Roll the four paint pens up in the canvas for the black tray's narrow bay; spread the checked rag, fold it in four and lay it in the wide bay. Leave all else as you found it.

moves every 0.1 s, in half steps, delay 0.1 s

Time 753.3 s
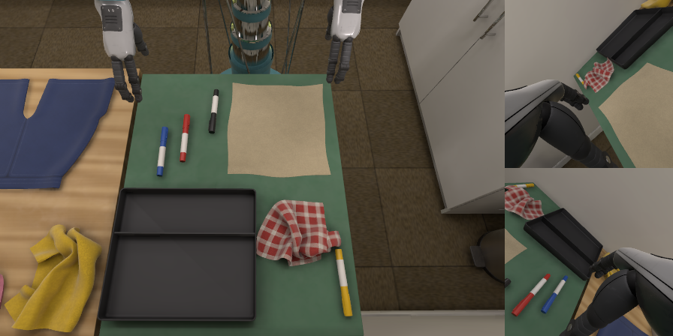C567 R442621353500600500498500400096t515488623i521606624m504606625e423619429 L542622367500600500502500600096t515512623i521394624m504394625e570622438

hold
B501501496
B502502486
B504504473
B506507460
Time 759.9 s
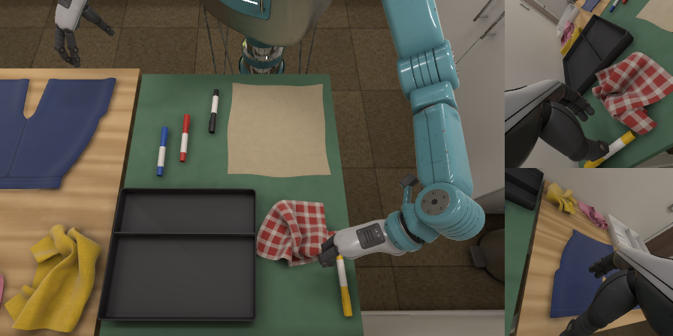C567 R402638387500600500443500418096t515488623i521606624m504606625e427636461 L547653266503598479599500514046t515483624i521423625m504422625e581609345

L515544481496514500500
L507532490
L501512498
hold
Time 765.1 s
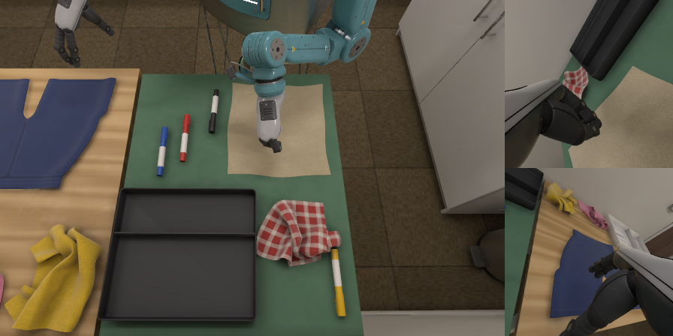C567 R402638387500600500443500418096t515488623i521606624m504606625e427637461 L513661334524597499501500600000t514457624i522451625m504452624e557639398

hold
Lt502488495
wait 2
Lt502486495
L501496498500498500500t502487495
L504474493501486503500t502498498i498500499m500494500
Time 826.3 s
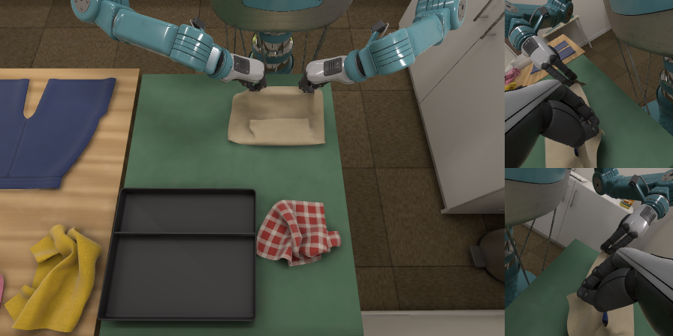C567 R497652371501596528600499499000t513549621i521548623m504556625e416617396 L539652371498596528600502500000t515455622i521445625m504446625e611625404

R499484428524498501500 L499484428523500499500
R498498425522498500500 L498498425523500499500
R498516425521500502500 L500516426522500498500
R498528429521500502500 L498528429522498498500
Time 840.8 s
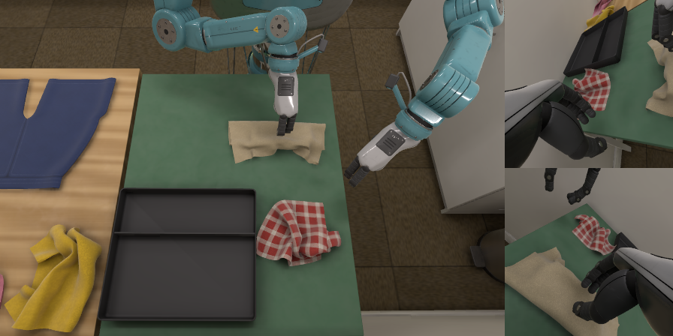C567 R519657347500600500498500400024t515528624i521567625m505568625e455632397 L559649313500600500572500569036t515478624i521428626m504428626e616611388

Rt500504500i500495500m500495500
Rt500504500i500495500m500495500
Rt500504500i500495500m500495500
Rt500504500i500495500m500495500
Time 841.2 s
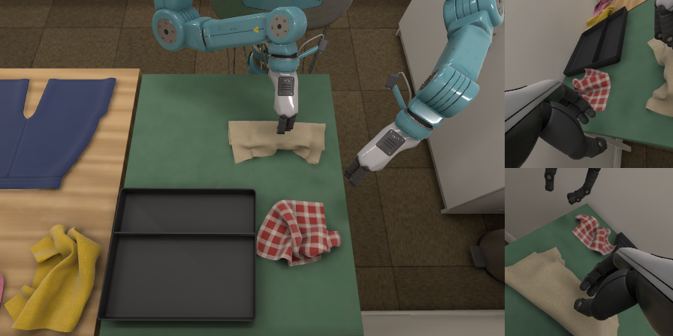C567 R519657347500600500498500400013t515533624i521561625m505562625e455632397 L559649313500600500572500569036t515478624i521428626m504428626e616611388

Rt500504500i500495500m500495500
Rt500505500i500495500m500495500
Rt500505500i500494500m500495500
Rt500497500i500502500m500503500
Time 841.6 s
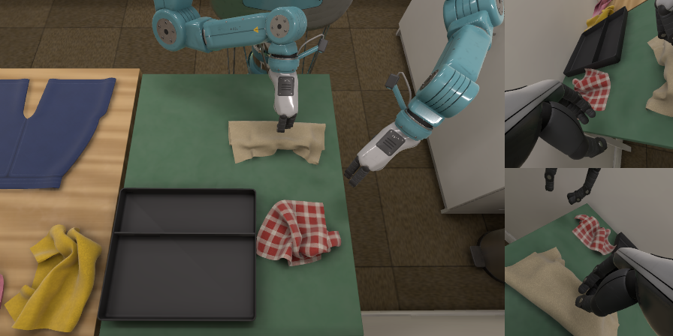C567 R519657347500600500498500400002t516538625i521555626m505556625e455632397 L559649313500600500572500569036t515478624i521428626m504428626e616611388

R500502496t500489500i500511500m500510500
R500506491t500484500i500520501m500516500
R499510488t500481500i500519500m500518500
R498512490t500481500i500518500m500518500
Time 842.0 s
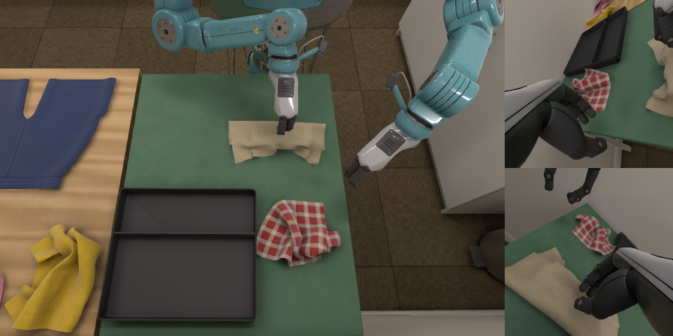C567 R519658347500600500498500400017t516531625i521563626m505563625e455632397 L559649313500600500572500569036t515478624i521428626m504428626e616611388

R499516493t500481500i500517499m500518500
R500522496t500481500i500518500m500518500
R501524498t500481500i500518500m500518500
R501524498t500483499i500517499m500519499
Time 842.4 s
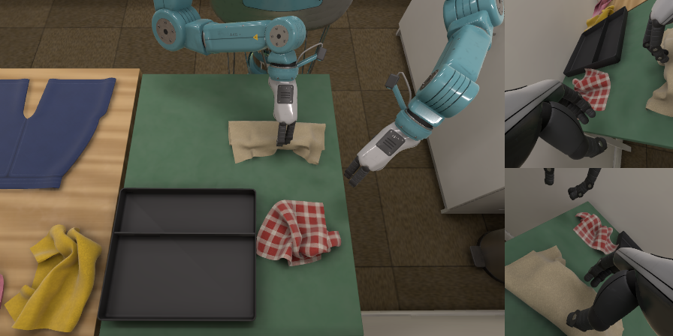C567 R519662345500600500498500400062t515509625i521586626m505585626e454632397 L559649313500600500572500569036t515478624i521428626m504428626e616611388

R500528500t500485498i500512499m500516500e492500503
R500532500i500509498
R498528499m500504500
R500520500
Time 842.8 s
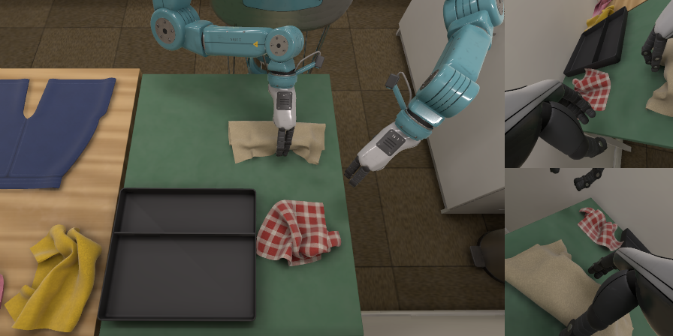C567 R519668345499600500498500400096t515489623i521604625m504606626e453632398 L559649313500600500572500569036t515478624i521428626m504428626e616611388

hold
hold
Rt500506501i500494501m500497500
Rm500495500
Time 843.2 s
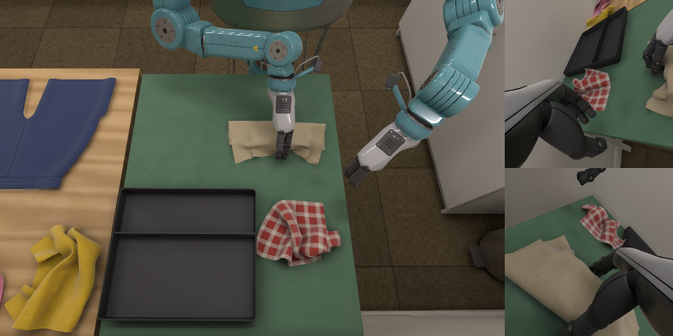C567 R519670345500600500498500400096t515488623i521606624m504606625e453633399 L559649313500600500572500569036t515478624i521428626m504428626e616611388

Rm500495500
Rt500503501i500498501m500499501
Rt500504500i500496500m500497500
Rt500506500i500494500m500495500
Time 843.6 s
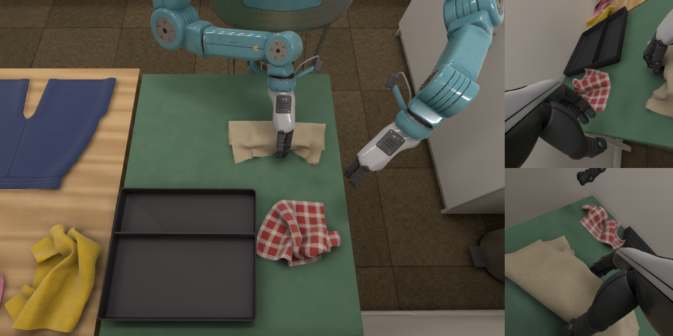C567 R519670345500600500498500400092t515494624i521600626m504603625e453633399 L559649313500600500572500569036t515478624i521428626m504428626e616611388

R500502500t500504500i500496500m500496500
Rt500503500i500498500m500495500
Rm500495500
Rm500495500
Rt500503500i500499500m500499500
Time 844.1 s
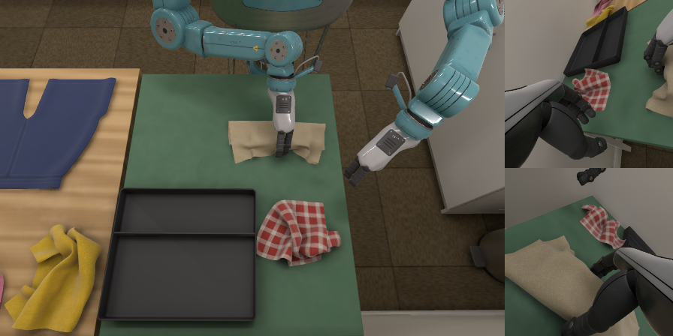C567 R519670345500600500498500400081t516500624i521594626m504598625e453633399 L559649313500600500572500569036t515478624i521428626m504428626e616611388

Rt500510501i500494501m500497501
Rt500517501i500489501m500495501
Rt500521499i500486500m500492500
hold
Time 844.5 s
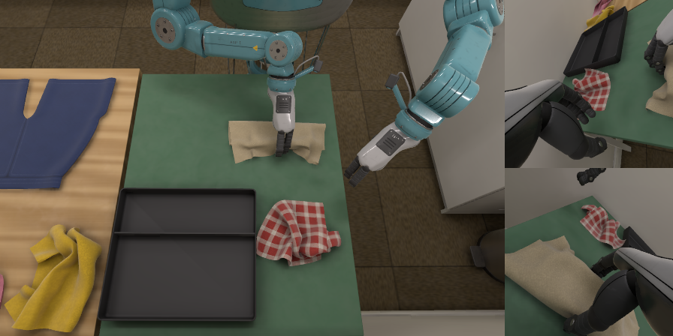C567 R519670345500600500498500400071t515506625i521589626m504596625e453633399 L559649313500600500572500569036t515478624i521428626m504428626e616611388

Rt501516498i500490499m500493499
Rt501516497i500487498m500489499
Rt501513497i500487498m500489499
Rt501514497i500485498m500491500
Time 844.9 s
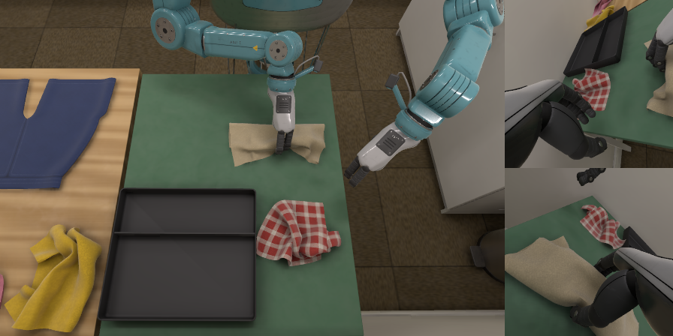C567 R519670345500600500498500400048t516521624i521581626m504586625e453633399 L559649313500600500572500569036t515478624i521428626m504428626e616611388

Rt501515497i499484498m500493500
Rt501516497
Rt501512497i500488498m500493499
Rt501509498i500491498m500493499
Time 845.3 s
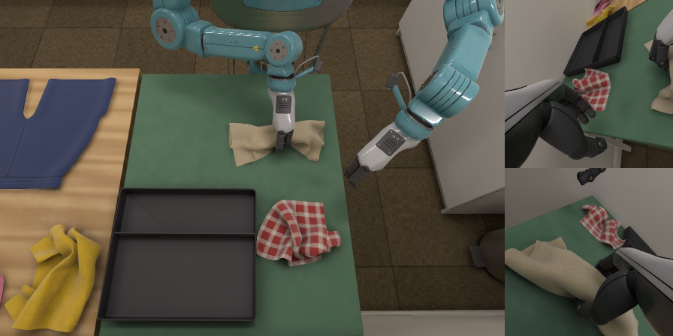C567 R519670345500600500498500400024t516533622i521568624m504576624e453633399 L559649313500600500572500569036t515478624i521428626m504428626e616611388

Rm500493499
Rt500508498i500492498m500495499
Rt501509498i500492499m500496500
Ri500491499m500496500
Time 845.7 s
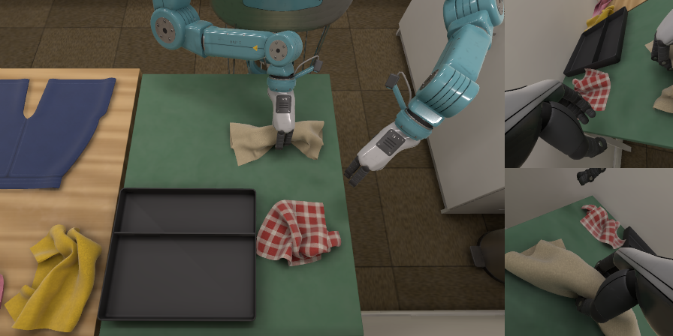C567 R519670345500600500498500400016t516536621i521565624m505569624e453633399 L559649313500600500572500569036t515478624i521428626m504428626e616611388

Rt501510497i499491498
Rt501511496i499489497m500496499
Rt501512496i499489497m500496499
hold
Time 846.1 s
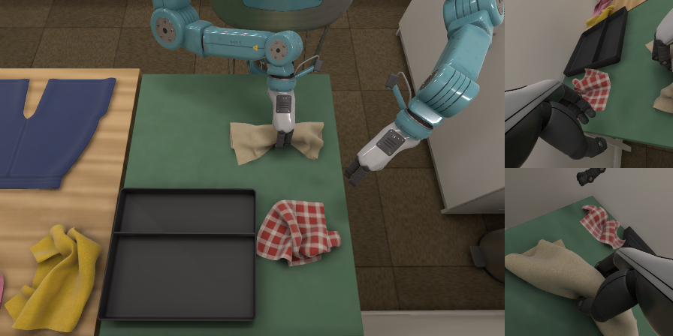C567 R520670345500600500498500400014t515536622i521564625m504567624e453633399 L559649313500600500572500569036t515478624i521428626m504428626e616611388

Ri500489497
Rt502513496m500496500
Ri500489497
Rm500496499
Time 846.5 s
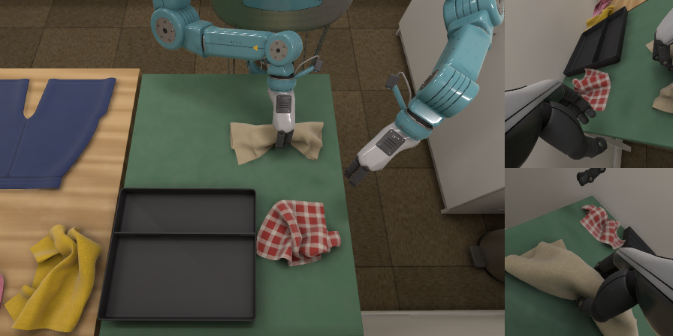C567 R520670345500600500498500400014t515535623i521564625m504566624e453633399 L559649313500600500572500569036t515478624i521428626m504428626e616611388

Rt502515495i499488496
Rm500496498
Rm500496499
hold
